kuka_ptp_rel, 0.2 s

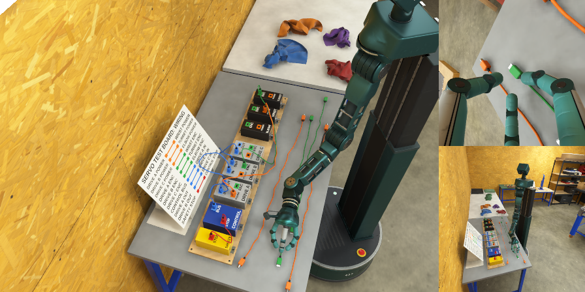R joints -27 6 65 109 -38 64, 452 334 58, 33 64 -69, -31 -62 -72, 32, tips 0 -24 152, 21 12 153, -21 12 152. Torso joints 806. Base. Camera 752 969 1556, -8 -62 -78, -98 20 -5

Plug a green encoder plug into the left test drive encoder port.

PTP_REL {A1 -0.76, A2 0.69, A3 -1.97, A4 1.54, A5 0.90, A6 -1.49}
